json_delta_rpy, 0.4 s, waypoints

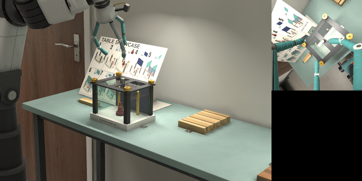R 435 -141 294, 46 7 -89, -88 -12 -47, 81, tips 0 -47 199, 40 23 200, -40 24 200. Base. Camera -795 -1332 637, 72 64 -28, 67 -74 1

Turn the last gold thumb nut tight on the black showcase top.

{"done": true}
